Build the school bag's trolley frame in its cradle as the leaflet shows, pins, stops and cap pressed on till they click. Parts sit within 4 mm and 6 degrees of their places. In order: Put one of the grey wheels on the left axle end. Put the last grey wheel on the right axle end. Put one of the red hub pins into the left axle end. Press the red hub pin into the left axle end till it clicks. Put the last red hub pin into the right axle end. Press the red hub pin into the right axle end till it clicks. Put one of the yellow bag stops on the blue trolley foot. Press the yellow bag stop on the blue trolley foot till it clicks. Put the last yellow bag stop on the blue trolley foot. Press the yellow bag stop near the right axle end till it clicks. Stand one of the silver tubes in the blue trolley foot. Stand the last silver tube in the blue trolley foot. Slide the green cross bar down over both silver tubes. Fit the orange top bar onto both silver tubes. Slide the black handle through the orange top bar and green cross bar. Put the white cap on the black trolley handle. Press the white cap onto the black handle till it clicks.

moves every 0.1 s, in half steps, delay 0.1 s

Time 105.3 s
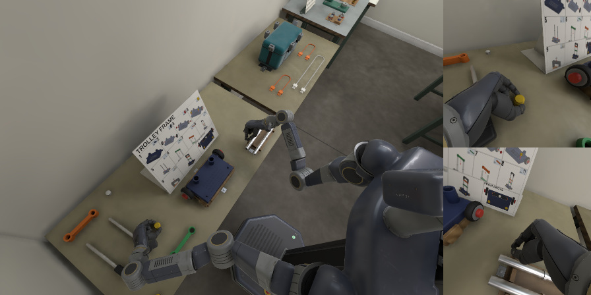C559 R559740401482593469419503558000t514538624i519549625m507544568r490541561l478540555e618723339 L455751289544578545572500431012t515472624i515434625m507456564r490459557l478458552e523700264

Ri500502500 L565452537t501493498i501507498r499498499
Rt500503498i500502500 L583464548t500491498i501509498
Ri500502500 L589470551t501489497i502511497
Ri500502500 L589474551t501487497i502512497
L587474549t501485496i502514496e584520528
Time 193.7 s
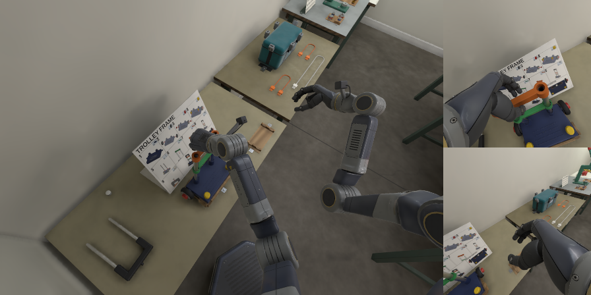C559 R588649386436577505508500600034t515522625i524571625m506572625r490540566l478539560e613661298 L503676351507598519583505445028t515475624i524432626m507432625r490459562l478460555e552651257

L499482494r500500502l500500502
L497466491r500500502
L498460489r500501503
L496464489l501500502
L497478493
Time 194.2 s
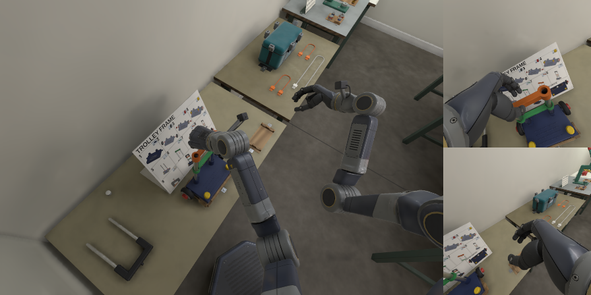C559 R588649386436577505508500600034t515522625i524571625m506572625r490540566l478539560e613661298 L502669349507598519583505445028t515475624i524432625m507432625r490460566l478461558e552650258

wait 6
L499500496
hold
hold
hold
L499498496e513488506
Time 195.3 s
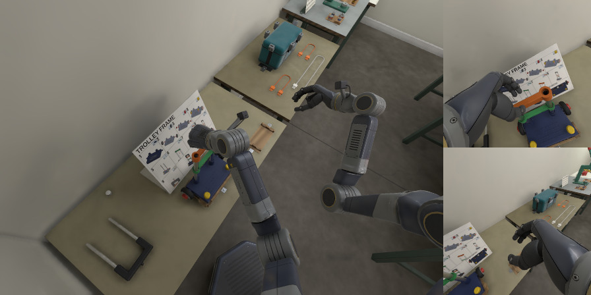C559 R588649386436577505508500600034t515522625i524571625m506572625r490540566l478539560e613661298 L502668349507598519583505445028t515475624i524432625m507432625r490460566l479461559e552650259

Le535474512
Le546464518
Le547460520
Le547454520
L498498498e543450521
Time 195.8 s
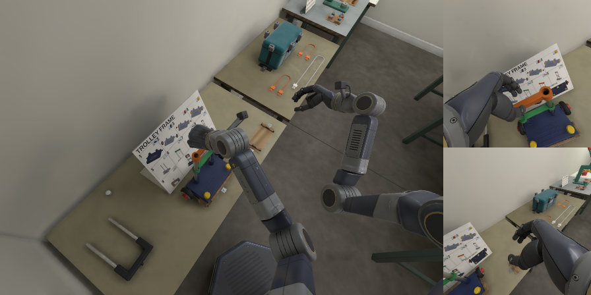C559 R588650386436577505508500600034t515522625i524571625m506572625r490540566l478539560e613661298 L502668349507598519583505445028t515475624i524432625m507432625r490460566l479461559e561643262

Le541446521
Le537440522
Le533436522
L501498496500500500500e527434521
Le523430522
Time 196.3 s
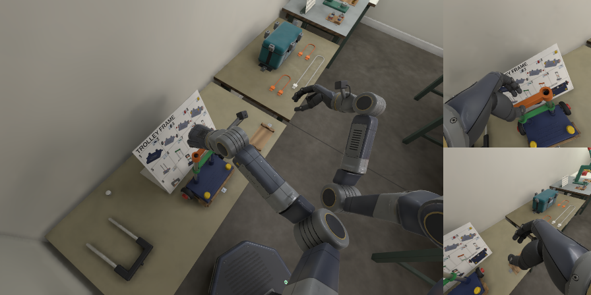C559 R588649386436577505508500600034t515522625i524571625m506572625r490540566l478539560e613661298 L502668349507598519583505445028t515474624i524432625m507432625r490460566l479461559e573628267

Le516428523
Le509442518
hold
hold
L499500496
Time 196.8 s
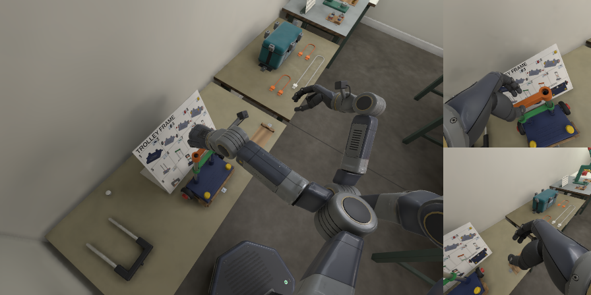C559 R588649386436577505508500600034t515522625i524571625m506572625r490540566l478539560e613661298 L502668349508598519583504445028t515474624i524432625m507432625r490460566l479461559e577612271

hold
Lt500501500i500499500m500499500
R519498509 L500490478t500507500i500493500m500493500
R550498527 L499478447
R576498541 L496472418500500498500e532482479
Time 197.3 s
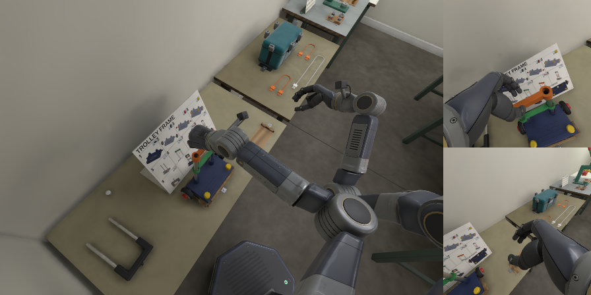C559 R589650387436577505508500600034t515522625i524571625m506572625r490540566l478539560e613661299 L502667347507598519583504445031t515476624i524430626m507430625r490460566l479461559e578612271

R589498547 L491474399
R595498552 L482486391500498498500
R592498554 L474502392500498498500
R585498549 L465516395
R572498541 L460528398500500498500
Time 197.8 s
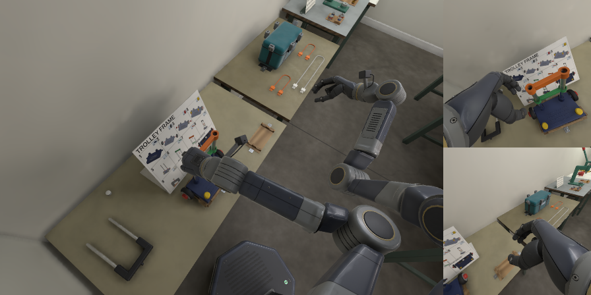C559 R613650401436576504507500600034t515522625i524571625m506572625r490540566l478539560e620653313 L499663321508598520584504445041t515481624i524425625m507425625r490460566l479461559e585612264

R548496526 L457540404501498496500e476548500
L452548409e467552505
R502498498 L450554412e459560501
L449558416500500498500
L450562421502498498500
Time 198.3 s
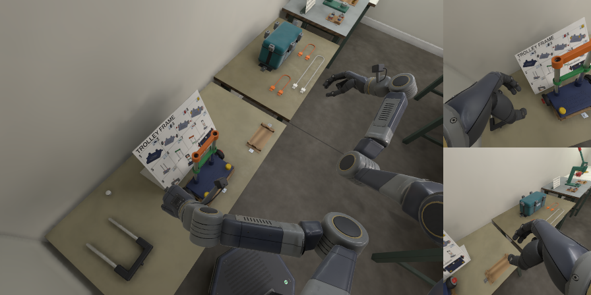C559 R624650408436577505507500600034t515522625i524571625m506572625r490540566l478539560e625648319 L487674296510597520584503446041t515481624i524425625m507425625r490460566l479461559e578627263

R499498496 L450562423502498498500
L450562423
L450564425500498498500
L449570431e440550482
L446576438
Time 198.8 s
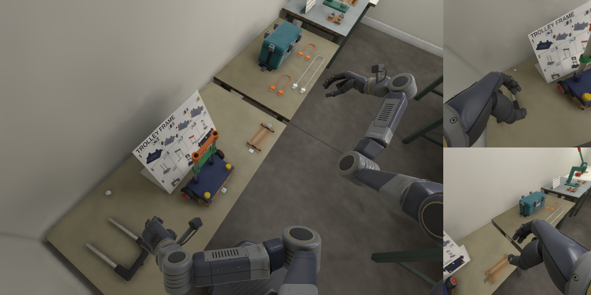C559 R624650408436577505508500600034t515522625i524571625m506572625r490540566l478539560e625648319 L473692275511597521585502447041t515481624i524425625m507425625r490460566l479461559e563645258

L444580446500498498500
L445582452
L445586462
L446590471502498500500
L447592479
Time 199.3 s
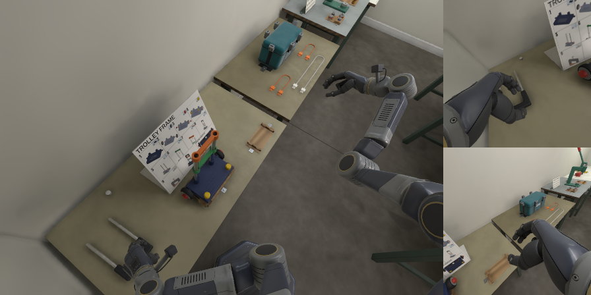C559 R624650408436577505508500600034t515522625i524571625m506572625r490540566l478539560e625648319 L458714262513597522585500448041t515481624i524425625m507425625r490460566l479461559e547658249

L449592487500498500500e439520467
L456584495e439508488
L464566500e443500503
L475540502e458496507
L487514504e481496505
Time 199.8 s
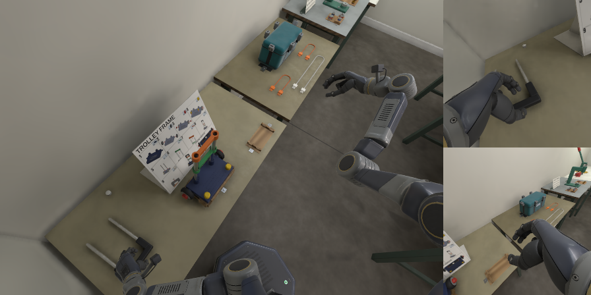C559 R624649408436577505508500600034t515522625i524571625m506572625r490540566l478539560e625648319 L446738258514596522586499449041t515481624i524425625m507425625r490460566l479461559e530663241

L498500502500500500500e496500501
hold
L500498498
hold
hold
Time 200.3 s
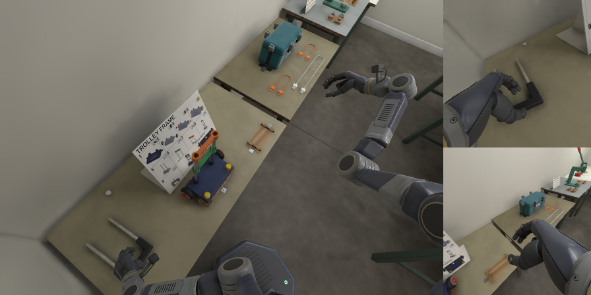C559 R624649408436577505508500600034t515522625i524571625m506572625r490540566l478539560e625648319 L444740259514597522586500449041t515481624i524425625m507425625r490460566l479461559e528662242

R498498500 L500502500
hold
hold
R499498496 L500498500
hold
L500502498
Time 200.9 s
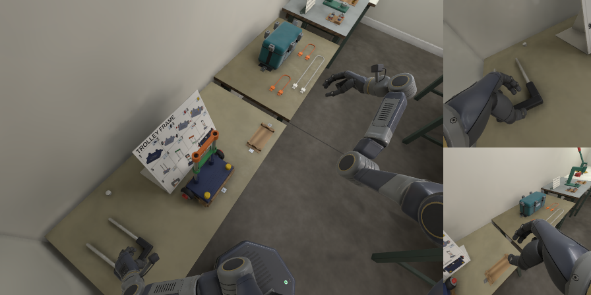C559 R624649408436577505508500600034t515522625i524571625m506572625r490540566l478539560e625648319 L444740259514597522586500449041t515481624i524425625m507425625r490460566l479461559e528662242

L503516496
L505532497500498502500
L505536497
L504534499
L504534503
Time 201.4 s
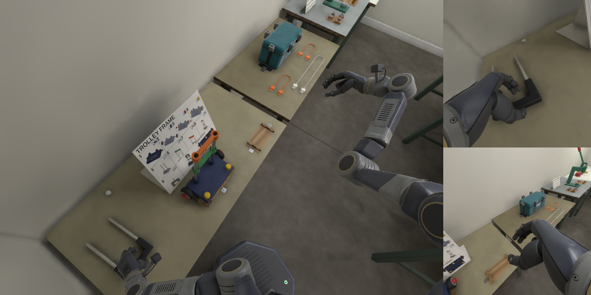C559 R624649408436577505508500600034t515522625i524571625m506572625r490540566l478539560e625648319 L445746259513597522586500450041t515481624i524425625m507425625r490460566l479461559e527663241

L503530505
L502518502
hold
hold
Lt500495500i500505500m500504500
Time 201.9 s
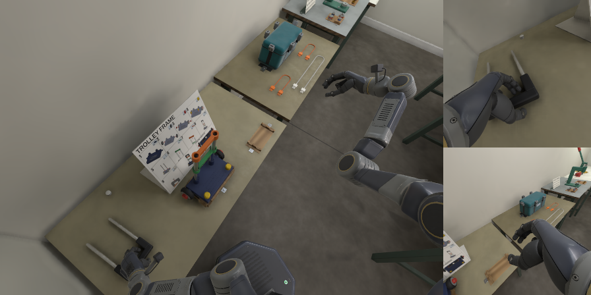C559 R624649408436577505508500600034t515522625i524571625m506572625r490540566l478539560e625648319 L445752260513597522586500450041t515481624i524425625m507425625r490460566l479461559e524662241

Lt500488500i500512500m500512500
Lt500488500i500512500
R500498498 Lt500489500i500513500m500512500
Lt500502500i500506500m500505500
Lt501495498i499503498m499502498r500500499
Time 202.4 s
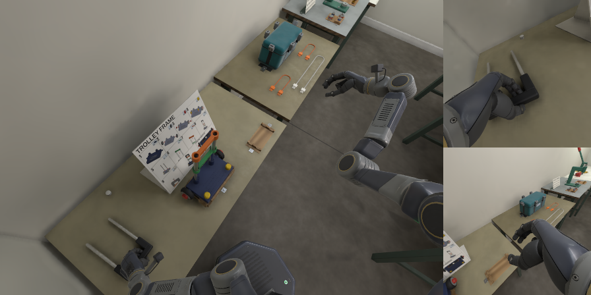C559 R624649408436577505508500600034t515522625i524571625m506572625r490540566l478539560e625648319 L445752260513597522586500450020t515472625i524437626m507436626r490460566l479461559e524662241

Lt502482494i498506497m499506496r500500497l500500498
Lt503471490i498510496m499509495
Lt503471489i498512495m499511495r500500497l501500497
Li498514495m499512495r500500497
Lt503473490m500513495r500500497l501500498
